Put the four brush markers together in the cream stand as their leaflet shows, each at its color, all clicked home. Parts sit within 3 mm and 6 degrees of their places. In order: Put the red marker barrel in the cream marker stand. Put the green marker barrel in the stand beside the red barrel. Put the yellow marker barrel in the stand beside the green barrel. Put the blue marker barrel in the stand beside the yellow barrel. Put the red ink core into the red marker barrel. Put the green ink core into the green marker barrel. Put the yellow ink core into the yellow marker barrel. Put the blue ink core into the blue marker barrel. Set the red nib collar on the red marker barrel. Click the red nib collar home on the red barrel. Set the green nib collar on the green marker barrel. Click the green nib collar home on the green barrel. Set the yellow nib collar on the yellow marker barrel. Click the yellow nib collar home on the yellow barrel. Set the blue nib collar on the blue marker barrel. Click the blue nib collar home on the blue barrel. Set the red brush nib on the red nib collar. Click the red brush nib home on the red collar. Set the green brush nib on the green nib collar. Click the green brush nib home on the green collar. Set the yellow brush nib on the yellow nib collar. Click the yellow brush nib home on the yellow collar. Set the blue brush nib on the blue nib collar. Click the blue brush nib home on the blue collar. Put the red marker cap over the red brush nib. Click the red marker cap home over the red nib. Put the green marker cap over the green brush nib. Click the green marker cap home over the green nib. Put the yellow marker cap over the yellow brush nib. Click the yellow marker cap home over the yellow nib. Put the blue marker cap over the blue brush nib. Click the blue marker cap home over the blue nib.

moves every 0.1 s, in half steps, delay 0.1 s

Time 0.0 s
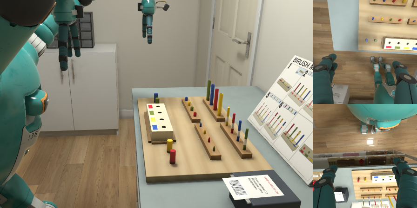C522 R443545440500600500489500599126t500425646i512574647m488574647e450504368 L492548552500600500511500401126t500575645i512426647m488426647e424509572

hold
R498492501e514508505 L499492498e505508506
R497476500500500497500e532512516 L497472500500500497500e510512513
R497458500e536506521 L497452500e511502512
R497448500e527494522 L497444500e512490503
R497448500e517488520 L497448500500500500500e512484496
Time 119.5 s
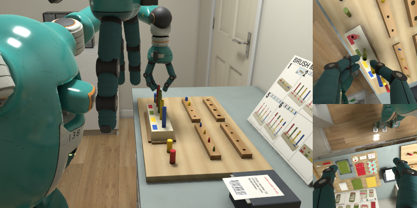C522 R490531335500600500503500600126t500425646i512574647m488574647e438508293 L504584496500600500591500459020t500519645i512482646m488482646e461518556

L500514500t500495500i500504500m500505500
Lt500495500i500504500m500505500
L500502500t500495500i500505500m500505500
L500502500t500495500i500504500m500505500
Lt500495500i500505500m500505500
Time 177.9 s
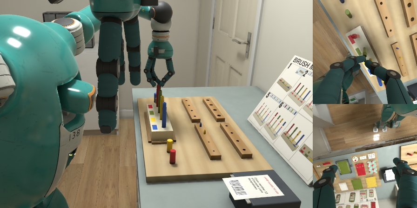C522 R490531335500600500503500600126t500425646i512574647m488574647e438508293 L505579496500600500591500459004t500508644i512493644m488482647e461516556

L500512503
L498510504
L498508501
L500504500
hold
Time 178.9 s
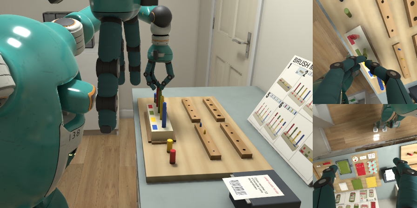C522 R490531335500600500503500600126t500425646i512574647m488574647e438508293 L504582497500600500591500459004t500508644i512493644m488482647e460517556

L500498500t500501500i500499500
Lt500502500i500498500m500498500
L500498500t500503500i500497500m500496500
L500498500t500504500i500496500m500495500
L500494500t500510501i500491501m500493500
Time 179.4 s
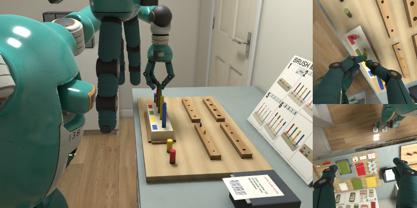C522 R490531335500600500503500600126t500425646i512574647m488574647e438508293 L504581497500600500591500459009t500511644i512490644m488479647e460517556

L500488500t500510501i500491502m500497500
L498482501t500508501i500492502m500501500
L494480505i500495501m500503500
L487484510t500502500
L481490514i500498500
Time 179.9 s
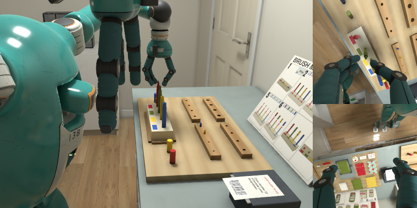C522 R490531335500600500503500600126t500425646i512574647m488574647e438508293 L503577498500600500591500459025t500521646i512480646m488478647e458516557

L478498517t500501500
L484504512
L495506504
L501510502
L503512500
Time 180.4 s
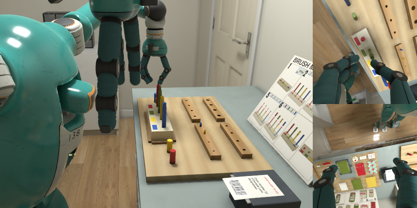C522 R490531335500600500503500600126t500425646i512574647m488574647e438508293 L500578500500600500591500459026t500522645i512479646m488479647e454516558

L500512500
L500512500
L500514500t500502501
L501516502
Lt500504502
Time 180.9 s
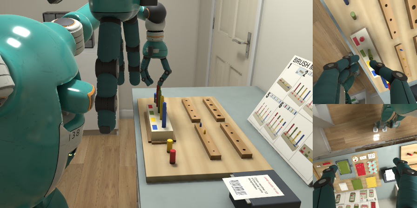C522 R489531335500600501503499600126t500425646i512574647m488574647e438508293 L501579500501600500591499459022t500518644i512479646m488479647e454516558

Lt500506502
L497508502t500507503
L496502501t500508503
L497494500t500508503
L500488500t500506503
L508486494
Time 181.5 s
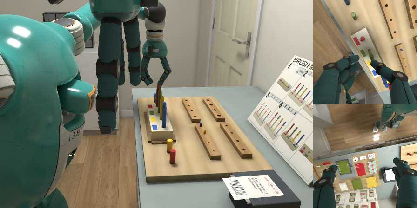C522 R490531335500600500503500600126t500425646i512574647m488574647e438508293 L500578500500600500591500459029t500525646i512479646m488479647e454516558

L515490486t500498500
L520498483t500496498
L521502484
L513502490
hold
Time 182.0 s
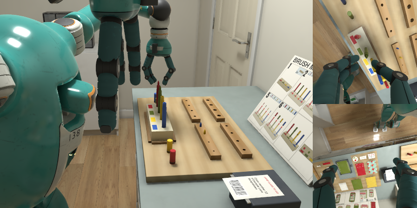C522 R490531335500600500503500600126t500425646i512574647m488574647e438508293 L504577496500600500591500459027t500523646i512479646m488479647e460516556

hold
L502512499t500496500i500503500m500504500
L502522499t500495500i500504500m500505500
L502524499m500505500
L502518499t500495500i500504500m500505500
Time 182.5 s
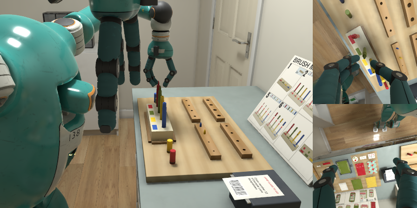C522 R490531335500600500503500600126t500425646i512574647m488574647e438508293 L505580496500600500591500459020t500519645i512482646m488482647e461517556

L500512500t500495500i500504500m500505500
L500506500i500504500m500505500
Lt500495500i500504500m500505500
Lt500495500i500504500m500505500
Li500504500m500505500
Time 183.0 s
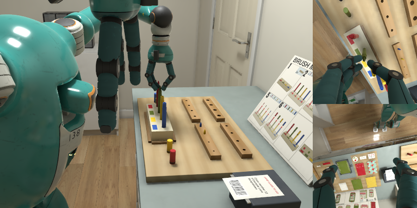C522 R490531335500600500503500600126t500425646i512574647m488574647e438508293 L505582496500600500591500459008t500513645i512487646m488489647e461518556

Lt500495500i500504500m500505500
Lt500495500i500504500m500505500
Li500504500
L500494500t500499500i500501500m500501500
L500490500t500497498i500503498m500502498
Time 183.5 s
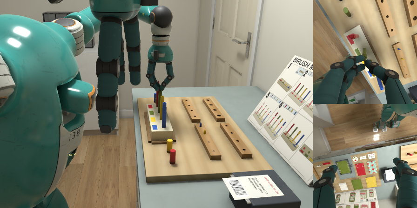C522 R490531335500600500503500600126t500425646i512574647m488574647e438508293 L505582496500600500591500459000t500507646i512491647m488495647e461518556

L500490500m500502498
L501494502t500495498i500505499m500504499
L501496502i500505499
L500498500
hold
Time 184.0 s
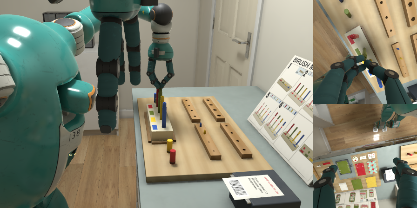C522 R490531335500600500503500600126t500425646i512574647m488574647e438508293 L505580496500600500591500459000t500507645i512491647m488497646e461517556

Lm500502499
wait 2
L500506500t500498499i500502499m500501499
L500512500t500499500i500501500m500500501
L500512500t500502500i500498500m500498500
L500508500t500503500i500497500m500497500
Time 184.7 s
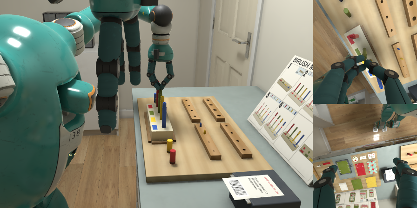C522 R490531335500600500503500600126t500425646i512574647m488574647e438508293 L505582496500600500591500459000t500507646i512491647m488496647e461518556

Lt500504500i500496500m500496500
Lt500508500i500492500m500489500
L500498500t500512500i500489500m500485500
L500494500i500492500
L500488500i500496500
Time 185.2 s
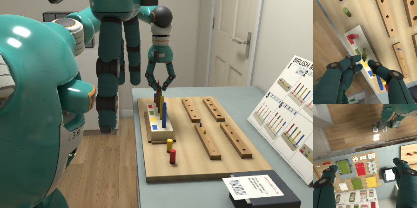C522 R490531335500600500503500600126t500425646i512574647m488574647e438508293 L505581496500600500591500459020t500519646i512480647m488483646e461518556

L500480500
L505468496e501484494
L513462490e513488490
L535474474e542496479
L554494459
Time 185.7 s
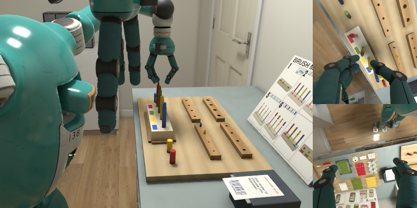C522 R489531335500600500503500600126t500425646i512574647m488574647e438508293 L508574493500600500591500459025t500521646i512480647m488480646e465516554

L567510450
L570524447
L570534447
L567540450
L566544451
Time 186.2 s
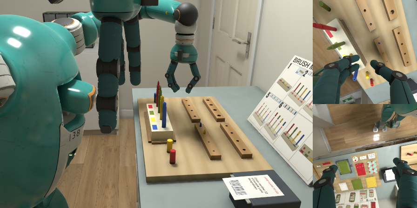C522 R490531335500600500503500600126t500425646i512574647m488574647e438508293 L527581480499600500591501459025t500521646i512480647m488480646e485520541

L564548452e555522446
L556554455
L550556460
L537556472
L522550483
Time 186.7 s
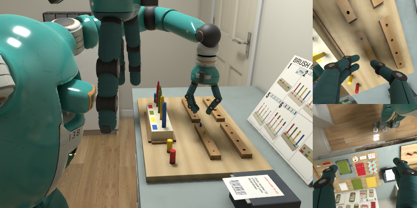C522 R490531335500600500503500600126t500425646i512574647m488574647e438508293 L541595468499600500591501459025t500521646i512480647m488480646e497528528

L510540493
L502530499
L500520500
L500512500
L500506500
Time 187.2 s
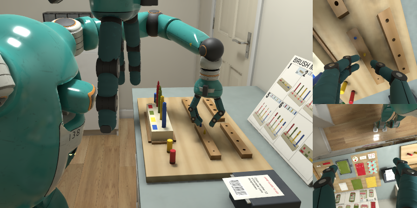C522 R490531335500600500503500600126t500425646i512574647m488574647e438507293 L542603468500600500591500459025t500521646i512480647m488480646e499532526

hold
hold
hold
L500514500t500494500i500506500m500504501
L501528502m500504501
L500532503m500505500
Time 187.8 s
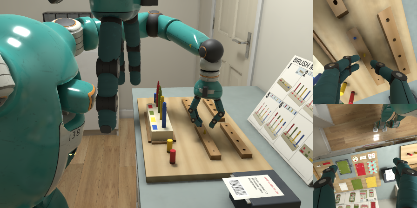C522 R489531335500600500503500600126t500425646i512574647m488574647e438508293 L542605468500600500591500459021t500519646i512482647m488481647e499534526

L498526501t500497499i500503499m500503499
L499520498t500499500m500502500
L500512500
L500504500m500501500
hold
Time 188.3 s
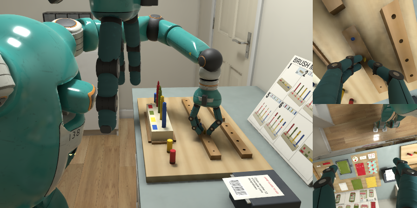C522 R490531335500600500503500600126t500425646i512574647m488574647e438508293 L542610468500600500591500459013t500515646i512486646m488485647e499536526

hold
Lt500496499i500504499m500498500
hold
Lt500496499
Lt500496499i500503499m500498500
Li500503499
Lt500496499i500503499
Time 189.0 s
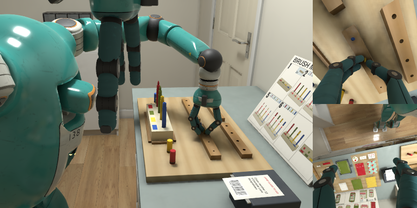C522 R490531335500600500503500600126t500425646i512574647m488574647e438508293 L542610468500600500591500459006t500510644i512491645m488483647e499536526

Lt500497499i500503499
Lt500497499i500503499
Lt500497500i500503499
Li500504499
hold
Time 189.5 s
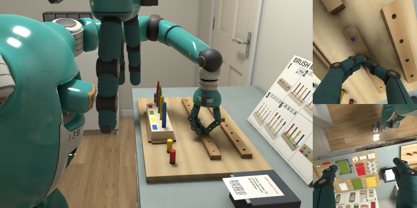C522 R490531335500600500503500600126t500425646i512574647m488574647e438507293 L542610468500600500591500459003t500508644i512492645m488482647e499536526

Li500504498
hold
L500492500
L500484500
L500470500
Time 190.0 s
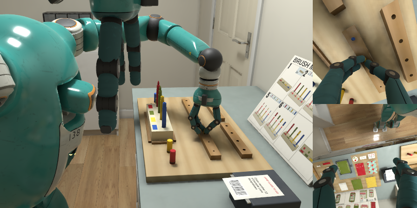C522 R490531335500600500503500600126t500425646i512574647m488574647e438508293 L542609468500600500591500459003t500507645i512492644m488482647e499535526

L496458501
L482446506
L467438512
L453436518e471458532
L444436519e466456535
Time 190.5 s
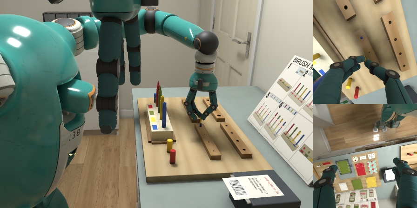C522 R490531335500600501503499600126t500425646i512574647m488574647e438507293 L536594470501600500591500459003t500508645i512492644m488482647e494527531

L442438519
L440440520
L440438520
L437444522
L435448524
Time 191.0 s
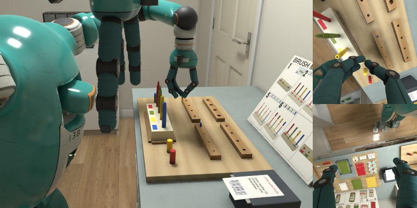C522 R490531335500600501503499600126t500425646i512574647m488574647e438508293 L519578476501600500591499459003t500508645i512492644m488482647e484518541

L435452524
L442470519
L455490514
L476510508
L492520503
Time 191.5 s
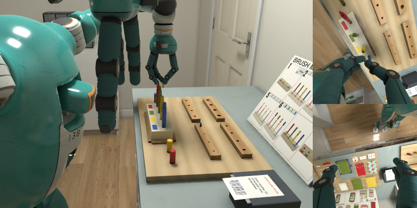C522 R489531335500600501503499600126t500425646i512574647m488574647e438508293 L506572480501600500591499459003t500508645i512492644m488482647e474515548

L500520500
L500514500
L500508500
hold
hold
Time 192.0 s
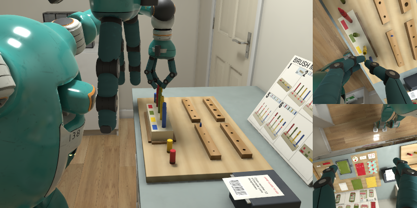C522 R490531335500600500503500600126t500425646i512574647m488574647e438508293 L506575480500600500591500459003t500508645i512492644m488482647e475516548

hold
L501504502
L502508503
L502510503
L501508502
L501510502
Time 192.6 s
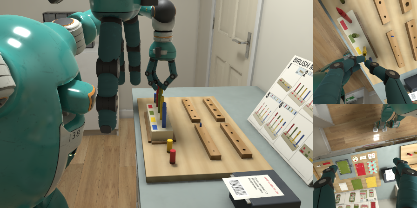C522 R490531335500600500503500600126t500425646i512574647m488574647e438508293 L506577481500600500591500459003t500508645i512492644m488482647e475517548

L500512500
L500514500
L500512500e500498500
L498512501e499496498
L500512503
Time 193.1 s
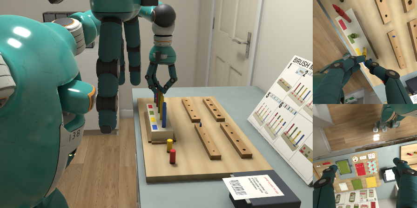C522 R490531335500600500503500600126t500425646i512574647m488574647e438508293 L506580481500600500591500459003t500508645i512493644m488482647e475517548

L500510503
L500508503
hold
hold
hold
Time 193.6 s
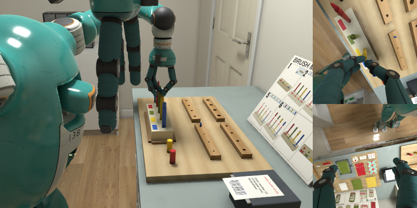C522 R490531335500600500503500600126t500425646i512574647m488574647e438508293 L506582481500600500591500459003t500508645i512493644m488482647e474518548

hold
hold
Li500502500
Lt500499500i500501500
L500498500t500501500i500499500
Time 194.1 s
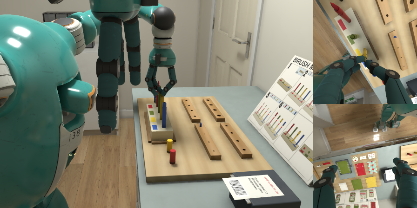C522 R490531335500600500503500600126t500425646i512574647m488574647e438508293 L506582481500600500591500459003t500508645i512492644m488482647e474518548

Lt500502500i500498500m500498500
L500498500t500503500i500497500m500496500
L500496500t500504500i500496500m500495500
L500488500t500512500i500491501m500492500
L498480501i500491501m500496500
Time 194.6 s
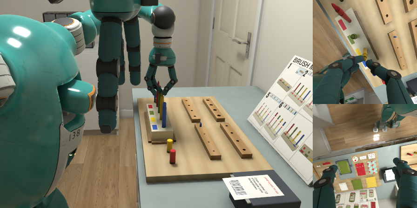C522 R490531335500600500503500600126t500425646i512574647m488574647e438508293 L506580481500600500591500459013t500513645i512488645m488478647e474517548

L494478505i500492502m500500499
L487482510t500504500m500504500
L482490516i500497501
L479498518
L484504512
